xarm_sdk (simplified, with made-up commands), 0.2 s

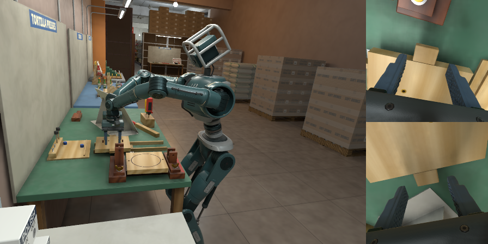R 546 -171 887, 0 -24 -97, 100 0 0, 58. L 547 37 888, 1 -1 -100, 100 1 1, 58. Base. Camera 563 1265 1387, -30 -91 -29, -95 29 8
right.set_servo_cartesian([545.8, -171.4, 887.4, -179.9, 14.1, 90.1])
right.set_gripper_position(447)
left.set_servo_cartesian([547.0, 36.5, 888.5, 179.6, 0.6, 90.3])
left.set_gripper_position(446)
base.move(0.0, 0.0, 0.0)

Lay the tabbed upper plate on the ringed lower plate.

right.set_servo_cartesian([545.8, -175.4, 877.4, -179.9, 14.1, 90.0])
left.set_servo_cartesian([546.0, 37.5, 872.5, 179.6, 0.6, 89.8])
